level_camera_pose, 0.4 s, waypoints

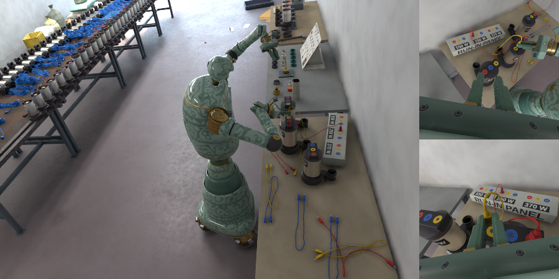R 287 1159 1666, 87 44 23, 26 -1 -97, 12. L 277 950 1992, 35 72 -60, -86 -1 -51, 19. Base. Camera 1428, -10 61 79, 99 17 0
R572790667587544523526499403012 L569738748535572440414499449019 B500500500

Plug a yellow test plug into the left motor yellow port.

R571794667588541523526499403000 L569737748535572440414499449019 B500500499
